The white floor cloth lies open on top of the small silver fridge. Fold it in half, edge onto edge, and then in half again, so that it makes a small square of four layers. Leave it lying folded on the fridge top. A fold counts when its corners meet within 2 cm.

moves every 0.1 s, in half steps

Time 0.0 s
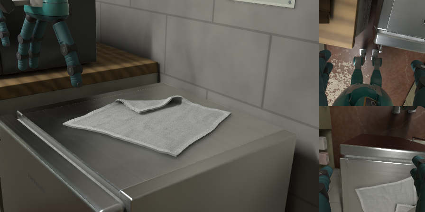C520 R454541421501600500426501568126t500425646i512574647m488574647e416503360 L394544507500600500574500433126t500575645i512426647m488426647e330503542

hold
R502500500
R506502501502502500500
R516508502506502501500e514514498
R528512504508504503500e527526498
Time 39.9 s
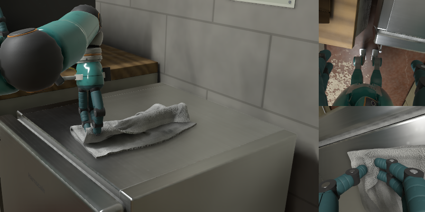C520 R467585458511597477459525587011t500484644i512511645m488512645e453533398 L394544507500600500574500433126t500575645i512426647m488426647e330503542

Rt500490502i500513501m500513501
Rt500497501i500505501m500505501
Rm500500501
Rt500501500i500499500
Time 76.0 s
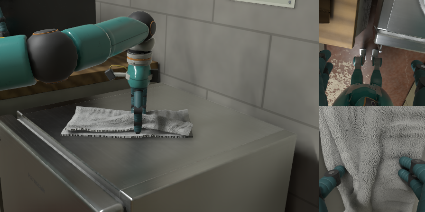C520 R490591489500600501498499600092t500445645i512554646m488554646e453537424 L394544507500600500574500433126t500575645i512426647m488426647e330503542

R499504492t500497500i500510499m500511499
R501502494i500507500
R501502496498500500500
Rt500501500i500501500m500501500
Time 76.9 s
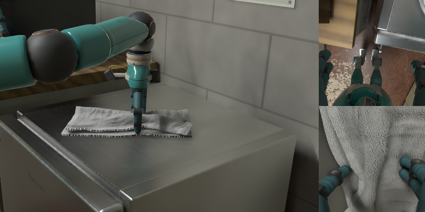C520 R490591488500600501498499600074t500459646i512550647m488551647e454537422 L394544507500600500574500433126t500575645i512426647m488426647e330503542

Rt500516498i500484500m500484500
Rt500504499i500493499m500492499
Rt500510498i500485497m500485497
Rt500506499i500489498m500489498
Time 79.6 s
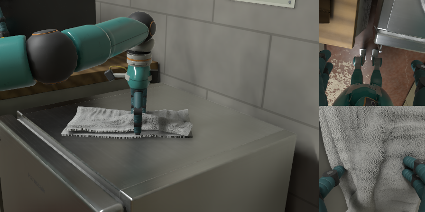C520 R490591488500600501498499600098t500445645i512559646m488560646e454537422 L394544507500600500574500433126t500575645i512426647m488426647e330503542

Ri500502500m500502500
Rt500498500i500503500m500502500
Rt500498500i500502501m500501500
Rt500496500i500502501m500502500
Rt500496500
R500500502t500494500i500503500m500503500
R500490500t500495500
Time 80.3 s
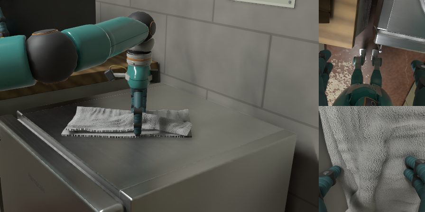C520 R490591488500600501498499600107t500438646i512562647m488562646e454537422 L394544507500600500574500433126t500575645i512426647m488426647e330503542

R500476500t500496500i500503500m500504500
R500460502t500499500m500502500
R498454502500496500500i500499500m500499500
R490462501498484500500
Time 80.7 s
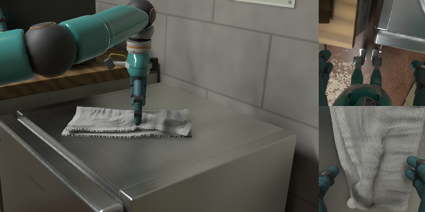C520 R490584488500600501496499600111t500436646i512564647m488564646e453534423 L394544507500600500574500433126t500575645i512426647m488426647e330503542

R482472500498470500500t500506500i500495500m500494500
R469480502498456498500t500512500i500488500m500487500
R459482503498448498500i500488500m500487500
R455486504498446498500i500488500m500487500
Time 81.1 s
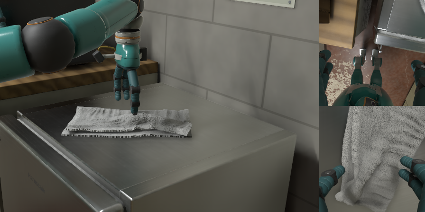C520 R482578488502600499462501592088t500447646i512553647m488551646e453532421 L394544507500600500574500433126t500575645i512426647m488426647e330503542

R455490504498446498500t500504500i500488500m500487500
R453496504498446500500t500504500i500488500m500487500
R453498504498446500500t500506500i500488500m500488500
R453500504498446500500t500508500i500495500m500495500
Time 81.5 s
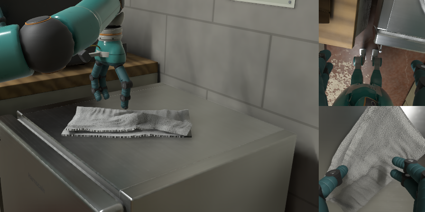C520 R472577489504600499428503569069t500452646i512539647m488537646e453531419 L394544507500600500574500433126t500575645i512426647m488426647e330503542

R453502506496446497500t500509500i500495500m500495500e499492496
R453504506496446497500t500509500i500496500
R453504506498446500500t500501500i500499500m500499500
R455506504498448500500t500508499i500492499m500492499
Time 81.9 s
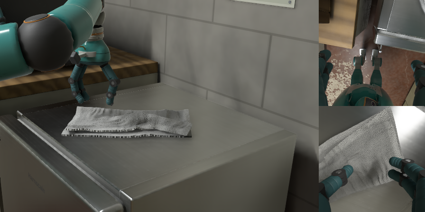C520 R462578491506600499406506534059t500460646i512536647m488535646e453530418 L394544507500600500574500433126t500575645i512426647m488426647e330502542

R457506504498450498500t500504500i500498500m500499500
R463504503498456500500t500509498i500494499m500494499
R469504504498464500500t500501500i500501500m500503500
R475504503500474500500
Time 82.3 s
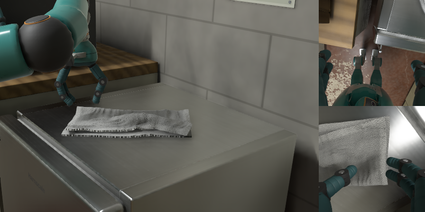C520 R455579491507600500400507504048t500466645i512532646m488531646e453531418 L394544507500600500574500433126t500575645i512426647m488426647e330502542

R484502502500482500500m500503501
R492500501500490500500m500502501
hold
hold
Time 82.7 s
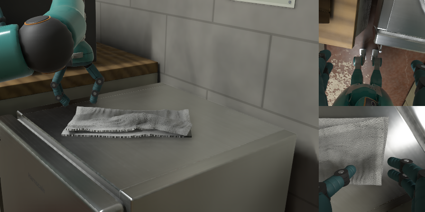C520 R453579492508600500400508498052t500465645i512533646m488534647e453531418 L394544507500600500574500433126t500575645i512426647m488426647e330502542

R502500500500498500500t500499500i500502500m500501500
R512500500498490500500t500494500i500507500m500506500
R522498499498480500500
R534496501498468502500
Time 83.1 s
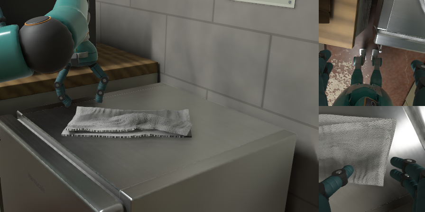C520 R456579492507600500401507486062t500460645i512539646m488539647e453531418 L394544507500600500574500433126t500575645i512426647m488426647e330502542

R546494502496460501500m500502500
R554494501494452499500
R560496502496444499500
R564498501496442499500e499500510
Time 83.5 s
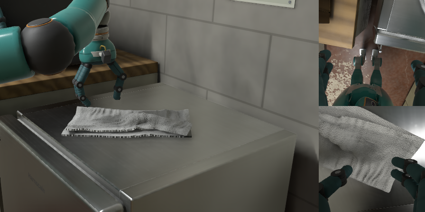C520 R468578492507600499413505451064t500459645i512540646m488540647e453532420 L394544507500600500574500433126t500575645i512426647m488426647e330502542

R564498501494442499500e498498518
R564500503494440499500e497504520
R564502503496440499500e497504520
R564506501494440499500
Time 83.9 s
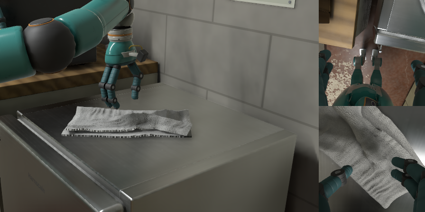C520 R483578492507600498443502418064t500459645i512540646m488540647e453533424 L394544507500600500574500433126t500575645i512426647m488426647e330503542

R563504500494442499500
R560508502496442499500
R558510502496444497500
R552508501496452497500
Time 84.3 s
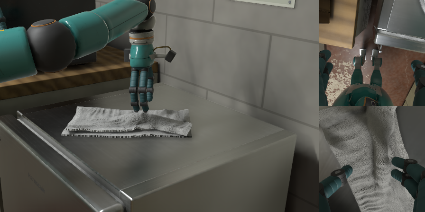C520 R496580492508600497481499402064t500459645i512540646m488540647e451534431 L394544507500600500574500433126t500575645i512426647m488426647e330503542

R542508500496460499500
R532506500496468499500
R524504501498476498500
R514502502
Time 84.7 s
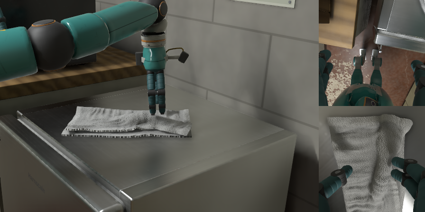C520 R502581492509600497502497400064t500459645i512540646m488540647e449535437 L394544507500600500574500433126t500575645i512426647m488426647e330503542

R504500501500496500500
hold
hold
R496510501
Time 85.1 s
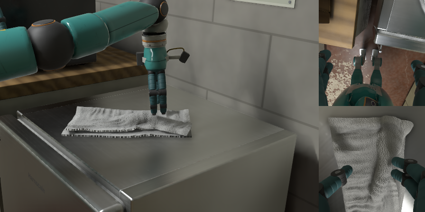C520 R502581492508600497503497400064t500459645i512540646m488540647e449535438 L394544507500600500574500433126t500575645i512426647m488426647e330503542

R494520501
R494528501500500502500
R495532503501500504500
R497530506501500504500
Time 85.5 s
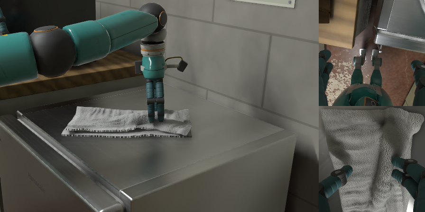C520 R501587493507600498503497400064t500459645i512540646m488540647e450538437 L394544507500600500574500433126t500575645i512426647m488426647e330503542

R499528506
R499522506500500502500
R499516504
hold
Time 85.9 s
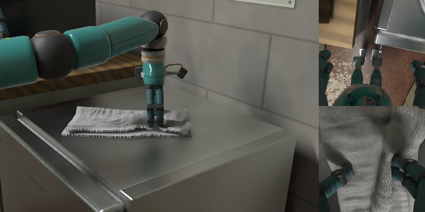C520 R501591494506600498503498400064t500460645i512540646m488540647e450540438 L394544507500600500574500433126t500575645i512426647m488426647e330503542

Ri500500501
hold
Rt500499501
Rt500496501i500503500m500502500
R500506498t500495501m500503500
R501506494t500493500i500505500m500504500
R501506492t500491500i500507500m500507500
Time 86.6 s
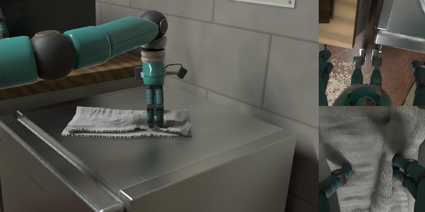C520 R501591493506600498503498400067t500457646i512542647m488541647e450540437 L394544507500600500574500433126t500575645i512426647m488426647e330503542

R501506492t500492500
R501506492t500489500i500509500m500511500
R499504492t500490500i500508500
R499504492t500487499i500510499m500512499
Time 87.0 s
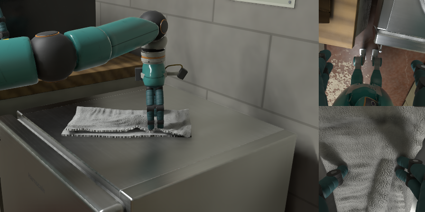C520 R501591492506600498503498400083t500450646i512550647m488550647e451540435 L394544507500600500574500433126t500575645i512426647m488426647e330503542

R501506494t500488499i500509499m500510499
R501506494t500488498i500509499m500511499
R501504494t500490498i500508499
R501504492t500490498i500508499m500509499
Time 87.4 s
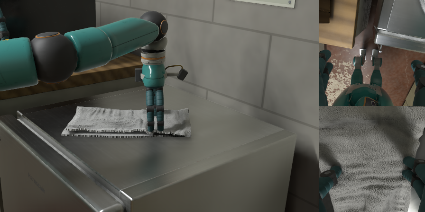C520 R501591490506600498503498400103t500439645i512560646m488560646e452540433 L394544507500600500574500433126t500575645i512426647m488426647e330503542

R501504492t500491498i500507499m500507499
R501498496t500494499i500500501
R500488500t500496500m500500501
R500468500t500499500i500496501m500496501
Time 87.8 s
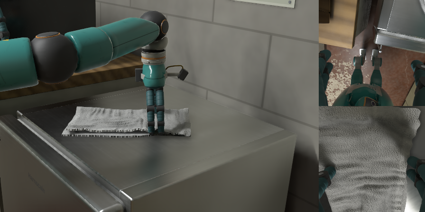C520 R501590489506600498503498400117t500431643i512563646m488566645e452540432 L394544507500600500574500433126t500575645i512426647m488426647e330503542

R498454500500504500500t500503502
R488456498502516500500t500506502m500496501
R476468501502530500500t500507502i500495500m500495501
R462476501502542500500t500513501i500487500m500487500
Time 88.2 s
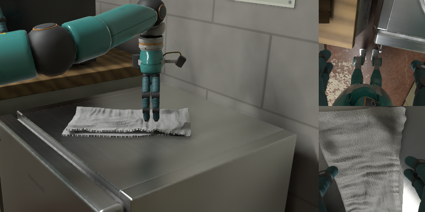C520 R498581489505600498491499400108t500436645i512560646m488561647e451536431 L394544507500600500574500433126t500575645i512426647m488426647e330503542

R449480501504550499500i500487500m500488500
R443484500504554499500t500509500i500487500m500488500
R441492500504556501500t500506500i500487500m500488500
R441496502504556501500t500505500i500488500m500488500
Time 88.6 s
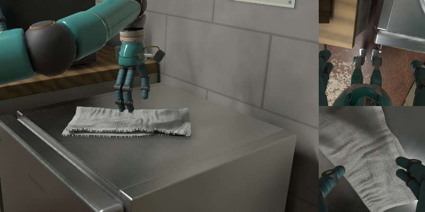C520 R488578490506600499459502409084t500446646i512547646m488549647e453534424 L394544507500600500574500433126t500575645i512426647m488426647e330503542

R441500502504554501500t500507500i500489500m500488500
R439500502504554501500t500509500i500495500m500495500e501490480
R439502502504556501500t500510500i500496500m500495500e500490484
R441504502504556501500t500509500e500492486
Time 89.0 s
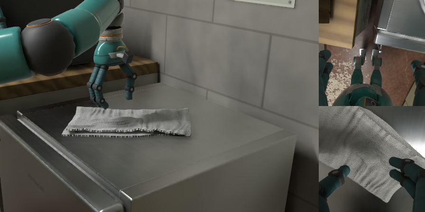C520 R473578490507600500422505437063t500456646i512536646m488537647e453532419 L394544507500600500574500433126t500575645i512426647m488426647e330503542

R443506502504554501500t500500499i500499500m500499500
R443506502504554501500t500508499i500492499m500492499
R445508503504552501500t500503500i500499500m500499500
R453506502502546500500t500505500i500501500
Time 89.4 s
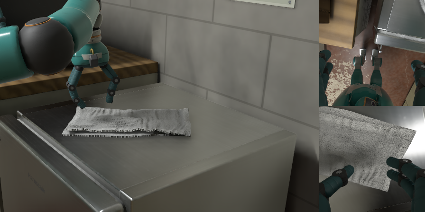C520 R461579491507600500404507473051t500463645i512531646m488532646e453531417 L394544507500600500574500433126t500575645i512426647m488426647e330502542

R460504501502538500500
R469504502502528500500m500501500
R478504501502520500500
R488502500500512500500
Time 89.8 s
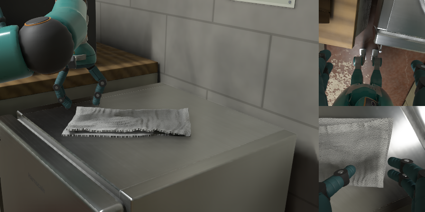C520 R454580491508600500400508495052t500464645i512534646m488534646e453531418 L394544507500600500574500433126t500575645i512426647m488426647e330502542

hold
hold
R496516499
R490534499
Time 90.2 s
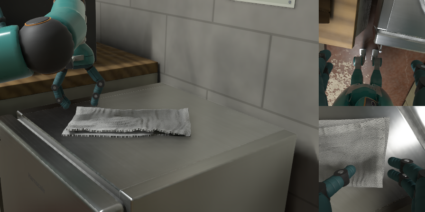C520 R453581491508600500400508497052t500464645i512534646m488534646e453532418 L394544507500600500574500433126t500575645i512426647m488426647e330502542

R490544499
R494544499
R496538499
R498526500
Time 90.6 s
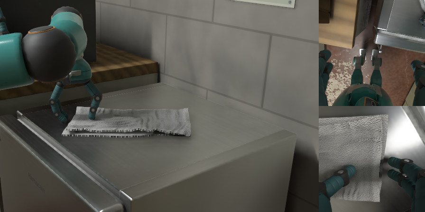C520 R452590491508600500400508497052t500464645i512534646m488534646e454535417 L394544507500600500574500433126t500575645i512426647m488426647e330502542

R500514500
hold
hold
R502506500500500500500t500504501i500496501m500497501
Rm500496501
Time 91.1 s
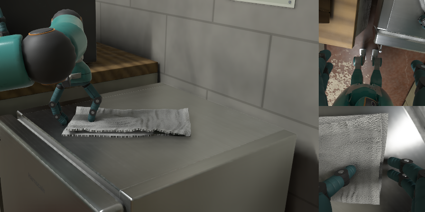C520 R451591491507600500400507497050t500465646i512533646m488533646e454536417 L394544507500600500574500433126t500575645i512426647m488426647e330502542

Rt500505500
R502508500t500505500i500495500m500495500
Rt500506500i500495500m500495500
Ri500495500m500495500
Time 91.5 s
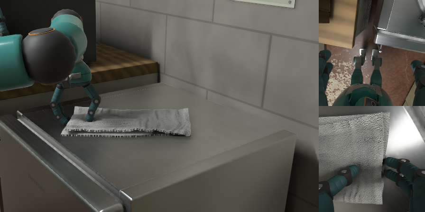C520 R451591491507600500400507497043t500469646i512529647m488529647e454536417 L394544507500600500574500433126t500575645i512426647m488426647e330502542

Rt500506500i500495500m500495500
Rt500506500i500495500m500495500
Rt500506500i500495500m500495500
Rt500506500i500495500m500495500
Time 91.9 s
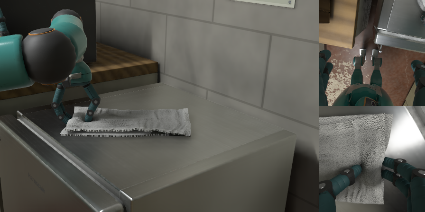C520 R452591491508600500400508497032t500475646i512524647m488523647e454536417 L394544507500600500574500433126t500575645i512426647m488426647e330502542

Rt500506499i500495500m500495500
Rt500501499i500495500m500495500
Ri500495500m500495500
Rt500499500i500495500m500495500
Ri500495500m500495500
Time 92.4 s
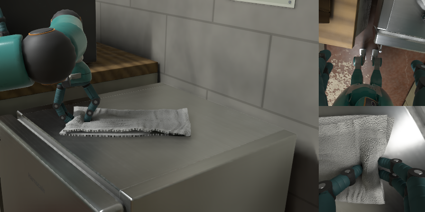C520 R452592491508600500400508497024t500476645i512518647m488517647e454536417 L394544507500600500574500433126t500575645i512426647m488426647e330502542

Rt500499500i500495500m500495500
Ri500495500m500495500
Ri500495500m500495500
Rt500499501i500495500m500495500
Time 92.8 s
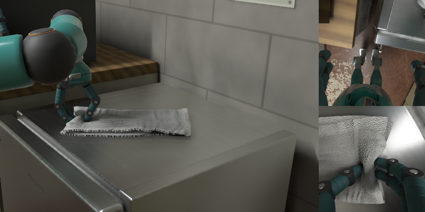C520 R452592491508600500400508497020t500475645i512513647m488512647e454536417 L394544507500600500574500433126t500575645i512426647m488426647e330502542

Ri500495500m500495500
Rt500499501i500495500m500494500
Ri500494500m500494500
Ri500494500m500494500
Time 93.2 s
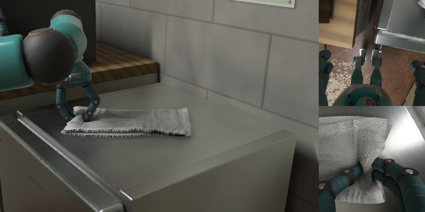C520 R452592491508600500400508497015t500475645i512507647m488506647e454536417 L394544507500600500574500433126t500575645i512426647m488426647e330502542

Ri500494499m500494499
Rt500501500i500498499m500498499
Rt500513496i500491495m500490495
Rt500524491i500483491m500482490
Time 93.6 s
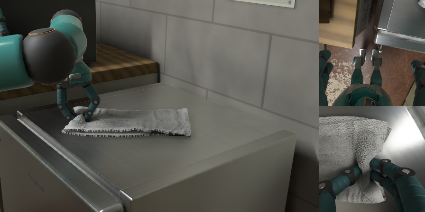C520 R452592491508600500400508497006t500478644i512501645m488500646e454536417 L394544507500600500574500433126t500575645i512426647m488426647e330502542

Rt500531485i500478486m500477486
Rt500528486i500480488
hold
Rt500527487
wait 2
R492488499
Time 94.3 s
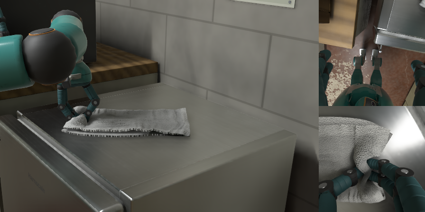C520 R452592491508600500400508497001t500480643i512499644m488499645e454536417 L394544507500600500574500433126t500575645i512426647m488426647e330502542

R484474498
R482466500
R484468500
R490480501
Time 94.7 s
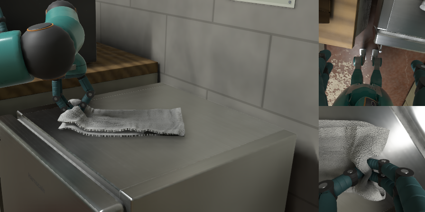C520 R448586491508600500400508497001t500481643i512499644m488499645e454533418 L394544507500600500574500433126t500575645i512426647m488426647e330502542

hold
R500500500
hold
R498498500
R484492498
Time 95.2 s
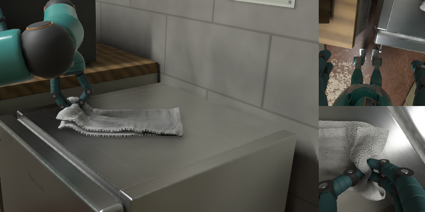C520 R447584491507600500400507497001t500481643i512499644m488499645e454533418 L394544507500600500574500433126t500575645i512426647m488426647e330502542

R466484497e495482503
R454478498e495482507
R450474499e494484511
R456478500
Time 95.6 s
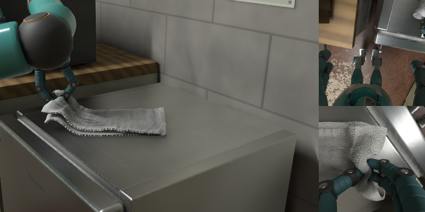C520 R437580491508600500400508497001t500481643i512500644m488499645e453530419 L394544507500600500574500433126t500575645i512426647m488426647e330503542

R466482497
R480490497
hold
hold
hold
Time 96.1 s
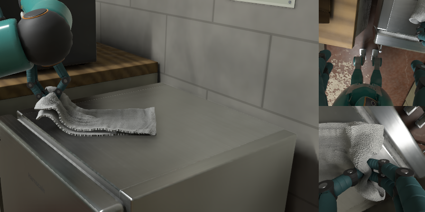C520 R434578491507600500400507497001t500481643i512500644m488499645e452528420 L394544507500600500574500433126t500575645i512426647m488426647e330503542

hold
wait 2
R512486502
R524474503
R542466504501500504500
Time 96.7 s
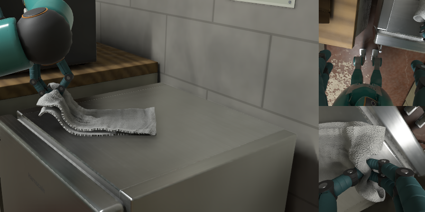C520 R436575491507600500400507497001t500481643i512500644m488499645e452528420 L394544507500600500574500433126t500575645i512426647m488426647e330503542

R558464504505498511500
R574470502506498515500
R586482504506498517500
R590498504506498517500
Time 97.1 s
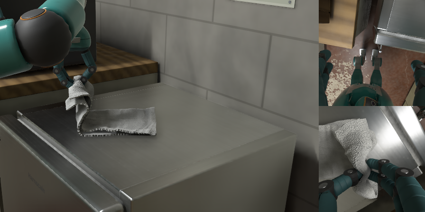C520 R452569491497600504400497496001t500481643i512500645m488499645e452528417 L394544507500600500574500433126t500575645i512426647m488426647e330503542

R590512504508498517500m500480488
R588526504508498517500
R582536505508498517500i500480488
R574542506506498515500
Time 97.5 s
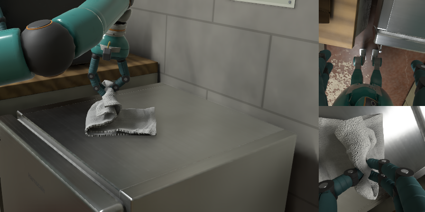C520 R468573492484598508401484494001t500482643i512500645m488499645e453533420 L394544507500600500574500433126t500575645i512426647m488426647e330503542

R564544503506498513500
R552542501507498511500
R542538502505498509500
R530530502503500506500m500479487
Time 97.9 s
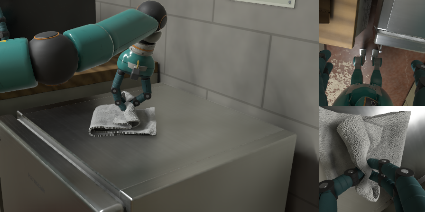C520 R481582493473596513404474491001t500482643i512500645m488499645e453539427 L394544507500600500574500433126t500575645i512426647m488426647e330503542

R520524501501500504500
R512512500
R504504501500500500500
hold
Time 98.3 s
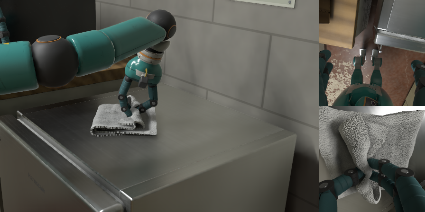C520 R485586493470595514405471491001t500482643i512500645m488499645e453541430 L394544507500600500574500433126t500575645i512426647m488426647e330503542

hold
R506500501502500498500
R512500500503500496500
R510500499
